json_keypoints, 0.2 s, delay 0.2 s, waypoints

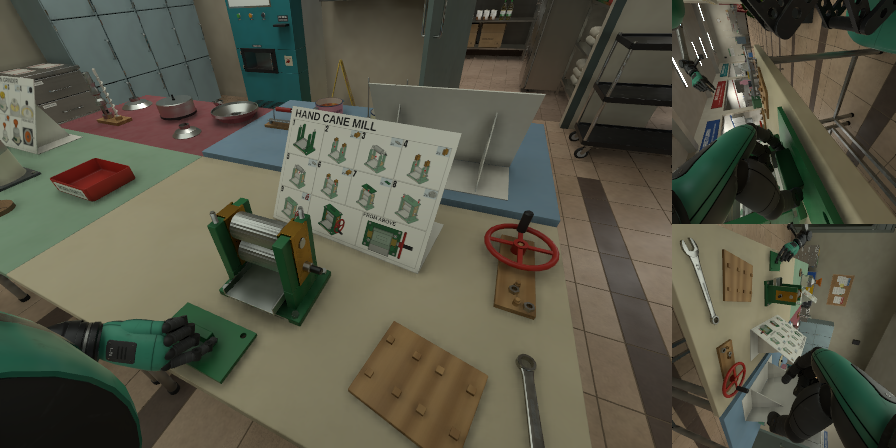R 469 -298 1081, 80 16 -58, -20 98 1, 26, tips 15 19 124, 15 76 125, 6 43 74, -10 40 66, -21 39 60. L 270 418 829, 81 0 -58, 0 100 0, 32, tips 18 -18 124, 16 -86 125, 6 -44 70, -10 -40 62, -21 -40 56. Base. Head 26 33. Camera 136 40 1307, 68 36 -64, 43 -90 -5
{"right": {"points": [373.2, -317.6, 1150.4, 473.7, -320.3, 1081.0, 464.8, -275.5, 1081.3], "thumb": [14.5, 18.8, 124.1], "index": [14.8, 75.8, 125.0], "middle": [6.2, 43.2, 74.1], "ring": [-9.8, 40.4, 66.0], "little": [-21.4, 38.6, 60.0]}, "left": {"points": [172.4, 417.9, 898.6, 270.0, 443.4, 828.6, 269.9, 391.7, 828.8], "thumb": [17.7, -18.0, 124.2], "index": [16.5, -85.7, 124.9], "middle": [6.2, -43.6, 69.8], "ring": [-10.0, -39.9, 61.7], "little": [-21.1, -39.8, 55.6]}, "base": [0.0, 0.0, 0.000], "head": [0.449, 0.578]}

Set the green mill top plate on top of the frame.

{"right": {"points": [372.7, -318.5, 1150.9, 473.0, -321.6, 1081.3, 464.1, -276.6, 1081.5], "thumb": [14.7, 19.2, 124.1], "index": [14.7, 76.2, 125.0], "middle": [6.2, 43.3, 74.3], "little": [-21.3, 38.6, 60.1]}, "left": {"points": [172.9, 412.6, 940.4, 271.1, 429.0, 871.1, 270.7, 393.4, 871.2], "thumb": [20.0, -65.3, 104.1], "index": [22.8, -28.1, 101.4], "middle": [6.2, -43.6, 66.8], "ring": [-10.0, -39.9, 60.0], "little": [-20.6, -40.2, 53.7]}, "base": [0.1, -0.5, 0.000]}
